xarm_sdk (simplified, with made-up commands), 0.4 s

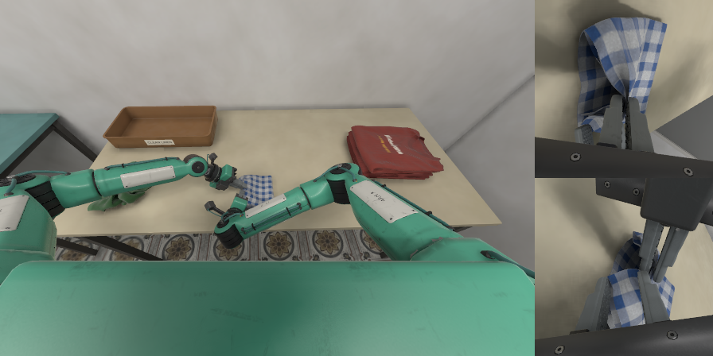R 481 112 847, 87 -2 -49, 44 -42 79, 30. L 519 102 863, 4 -70 -71, 3 -71 70, 5. Base. Head 0 55. Camera 128 2 1485, 57 0 -82, 0 -100 0
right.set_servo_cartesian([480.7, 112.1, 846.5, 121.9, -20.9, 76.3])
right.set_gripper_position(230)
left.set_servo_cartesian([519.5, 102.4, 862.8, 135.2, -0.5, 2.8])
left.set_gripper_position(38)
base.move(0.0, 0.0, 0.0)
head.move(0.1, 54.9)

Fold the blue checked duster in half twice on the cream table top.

right.set_servo_cartesian([480.8, 112.1, 846.5, 122.0, -21.1, 76.2])
right.set_gripper_position(90)
left.set_servo_cartesian([519.4, 102.5, 862.8, 135.3, -0.5, 2.8])
left.set_gripper_position(4)
base.move(0.0, -0.2, 0.0)
